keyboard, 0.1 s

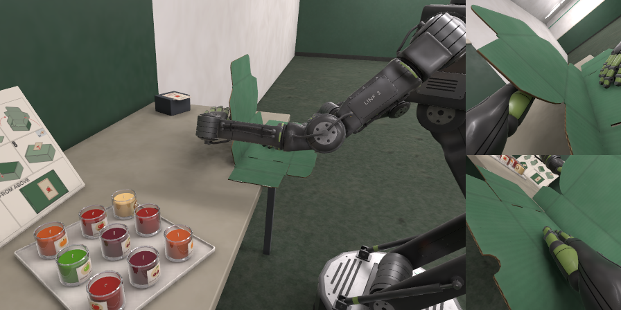R 217 520 1128, -29 95 -13, -92 -32 -25, 30, tips 55 104 74, 27 143 98, 4 154 101, -18 145 97, -40 123 85. L -26 410 1036, 5 83 55, -4 56 -83, 29, tips 52 -105 75, 27 -144 97, 5 -154 102, -17 -145 97, -39 -122 87. Base. Camera 1257, 1 42 91, 100 -2 0

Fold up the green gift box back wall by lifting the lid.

R> x15 L> d14 r1 s6 k5 e3 l2 little -1 -1 -1
